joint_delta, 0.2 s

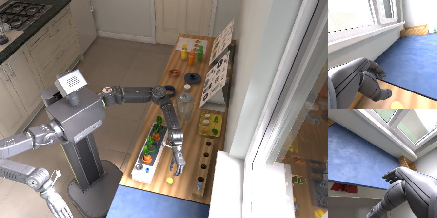R joints -1 113 9 118 -87 54 -144, 468 -362 1112, 0 0 -100, 100 0 0, 81, tips 13 -10 103, 18 89 104, 3 90 105, -11 90 102, -24 88 86. L joints 91 52 -103 84 107 -26 18, 638 186 978, 3 -51 -86, -97 19 -15, 30, tips 13 -18 105, 20 -60 105, 5 -61 105, -9 -34 56, -18 -33 50. Torso joints 714. Base. Camera 1167 -435 2306, -49 50 -71, 72 69 0

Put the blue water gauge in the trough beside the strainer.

R499498497502495497502500 L555477400488357571771501t500500500i500500500m500500500r500500500l500501500 T503 B500500500
